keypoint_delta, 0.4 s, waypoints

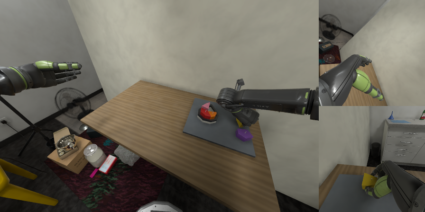R 434 403 390, 36 82 45, 77 0 -63, 20, tips 16 22 124, 15 70 125, 7 44 63, -10 41 57, -21 41 52. L -301 128 389, 78 9 62, 62 -23 -75, 96, tips 15 12 123, 21 -106 124, 4 -106 125, -13 -107 122, -28 -104 102. Base. Camera 456, -1 63 77, 100 1 0

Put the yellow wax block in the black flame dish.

R516498489475501504460501535t501515497i502485496m500501499r499501499l500500500 L500500500500500500500500500 B500500500
